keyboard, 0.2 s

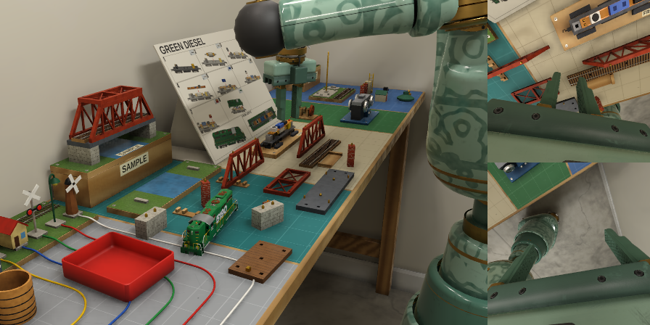R 578 129 1505, 0 100 0, 64 0 76, 110. L 102 305 1155, -1 100 1, 88 0 48, 27. Base. Camera 421, 0 34 94, 100 0 0

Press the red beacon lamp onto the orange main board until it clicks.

L> a9 s41 q18
